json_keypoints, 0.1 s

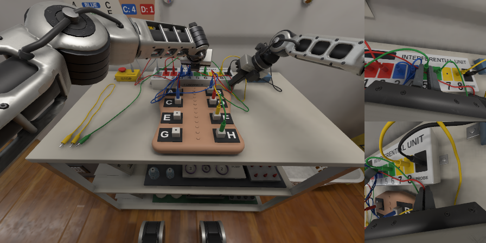R 639 -215 49, 36 44 -82, 13 -90 -42, 2. L 701 -63 98, 76 -12 -64, -16 -99 -1, 10. Base. Head 0 46. Camera 121 0 345, 70 0 -72, 0 -100 0
{"right": {"points": [596.0, -268.2, 147.5, 637.5, -205.4, 53.3, 640.4, -225.6, 43.8]}, "left": {"points": [609.5, -49.2, 174.6, 698.6, -78.2, 98.1, 703.3, -48.2, 98.3]}, "base": [0.0, 0.0, 0.000], "head": [-0.001, 0.801]}

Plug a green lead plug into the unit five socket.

{"right": {"points": [590.9, -268.1, 150.5, 632.6, -206.5, 55.8, 635.2, -224.5, 47.4]}, "left": {"points": [609.6, -49.2, 174.3, 699.5, -73.1, 97.9, 702.6, -53.3, 98.0]}}
